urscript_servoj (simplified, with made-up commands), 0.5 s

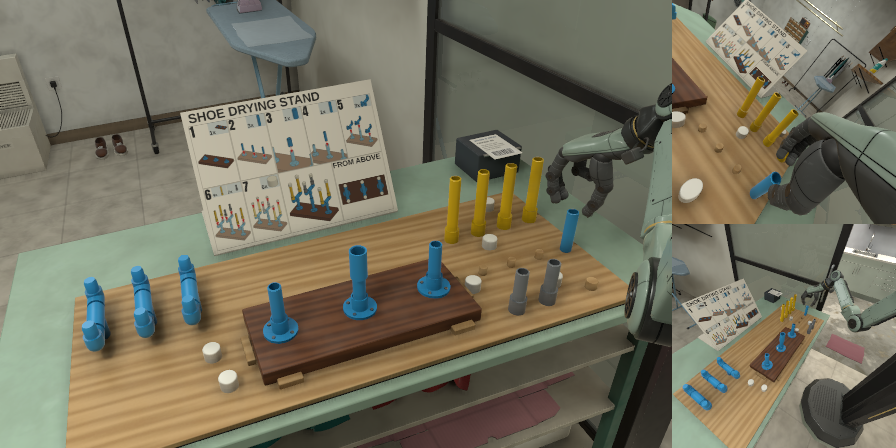R joints 52 19 98 34 -93 -49, 518 -351 127, 7 1 -100, 99 11 7, 41, tips 19 26 148, 31 86 150, 9 86 150, -13 48 79. Torso joints 719. Base. Camera -80 436 695, 75 -37 -55, -47 -88 -6
servoj([0.9050, 0.3373, 1.7180, 0.5926, -1.6173, -0.8486])
rq_move(164)
set_thumb([0.019, 0.026, 0.148])
set_index([0.031, 0.086, 0.150])
set_middle([0.009, 0.086, 0.150])
set_ring([-0.013, 0.048, 0.079])
set_torso([0.719])
set_base([0.000, 0.000, 0.0000])

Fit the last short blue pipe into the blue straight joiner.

servoj([0.9083, 0.3382, 1.7131, 0.5879, -1.6098, -0.8570])
set_thumb([0.019, 0.025, 0.148])
set_middle([0.009, 0.087, 0.150])
set_base([0.000, 0.000, 0.0002])
